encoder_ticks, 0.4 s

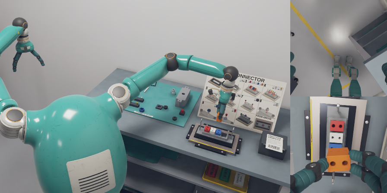R joints 136 99 69 75 71 93 72, -139 -699 166, 2 1 -100, 72 -69 1, 28, tips 0 -22 145, 12 23 146, -12 23 147. L joints 129 45 -74 64 -72 108 -39, 552 98 273, 0 0 -100, 0 -100 0, 126, tips 0 75 145, 12 -74 147, -12 -74 147. Torso joints 434. Base. Camera -999 208 1031, 73 -40 -55, -46 -89 4
3595,3180,2838,2903,2852,3111,2865,28,0,-22,145,12,23,146,-12,23,147,3511,2562,1210,2774,1226,3282,1600,126,0,75,145,12,-74,147,-12,-74,147,434,0,0,2048

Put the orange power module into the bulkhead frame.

3626,3274,2876,2817,2864,3035,2970,13,0,3,133,12,2,139,-12,1,139,3511,2561,1210,2773,1226,3282,1599,126,0,75,145,12,-74,147,-12,-74,147,434,0,0,2048
